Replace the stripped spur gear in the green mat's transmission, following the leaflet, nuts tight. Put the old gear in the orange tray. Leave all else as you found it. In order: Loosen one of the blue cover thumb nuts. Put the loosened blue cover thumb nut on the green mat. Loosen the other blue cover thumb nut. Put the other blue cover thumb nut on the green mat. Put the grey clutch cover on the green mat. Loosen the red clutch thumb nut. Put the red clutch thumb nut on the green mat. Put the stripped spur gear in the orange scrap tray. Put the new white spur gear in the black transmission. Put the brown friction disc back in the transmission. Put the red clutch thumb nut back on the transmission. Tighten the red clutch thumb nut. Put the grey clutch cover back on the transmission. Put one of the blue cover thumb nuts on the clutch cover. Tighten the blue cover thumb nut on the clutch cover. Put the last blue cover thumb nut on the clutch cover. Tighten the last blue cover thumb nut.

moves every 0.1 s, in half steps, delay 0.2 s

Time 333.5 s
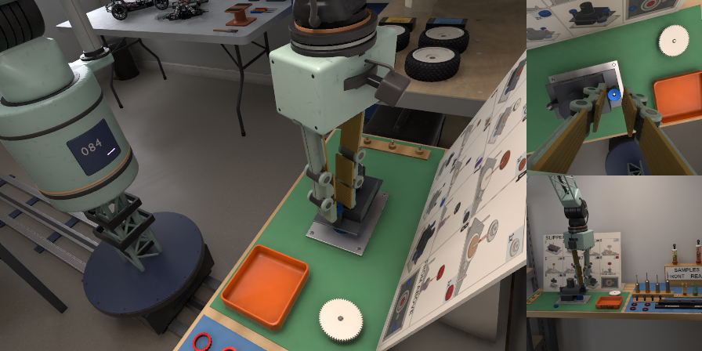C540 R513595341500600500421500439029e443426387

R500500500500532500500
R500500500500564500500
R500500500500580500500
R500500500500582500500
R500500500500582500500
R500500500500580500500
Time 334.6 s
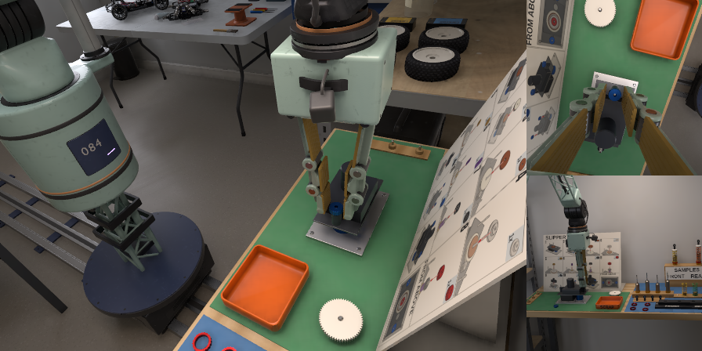C540 R513595341500600500413500550029e443427387

R500500500500580500500
R500500500502580499500
R500500500502580499500
R500500500500580500500
R500500500500580500500
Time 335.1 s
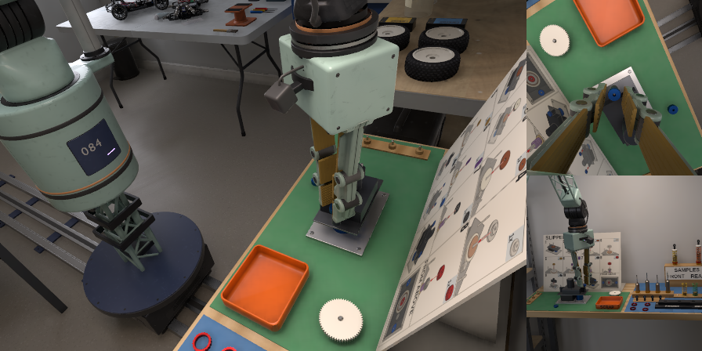C540 R513595341500600500462500592029e443427387

R500498500500580500500
R500500500500580500500
R501500502500580500500
R500500500500580500500
R499500498500580500500
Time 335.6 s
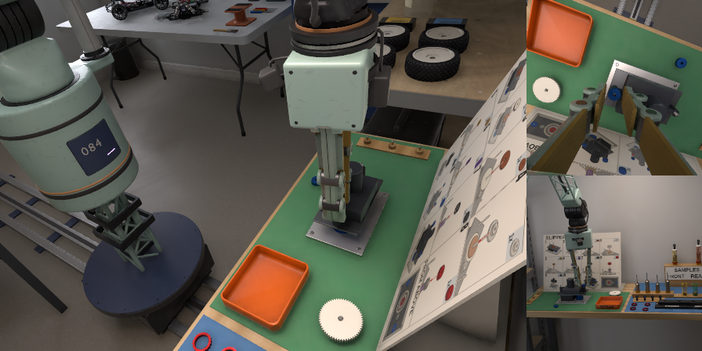C540 R513595341500600500540500592029e443426387

R500500500500580500500
R500500500500580500500
R500500500500580500500
R500500500500580500500
R500500500500580500500
